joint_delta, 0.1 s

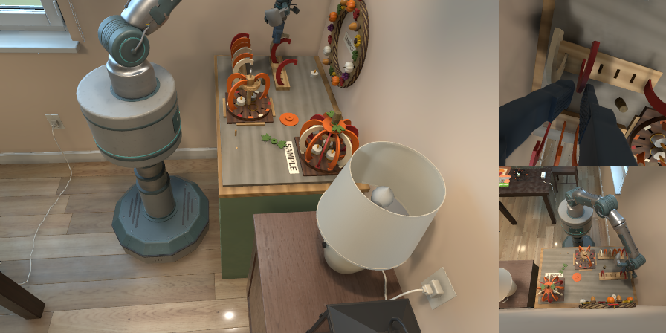R joints -33 54 67 1 61 -148, 604 382 978, -4 0 -100, 1 -100 0, 13. Torso joints 256. Base. Camera 321 -988 1755, 10 63 -77, 99 -8 6

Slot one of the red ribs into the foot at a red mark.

R500510503500487500500 B500500500
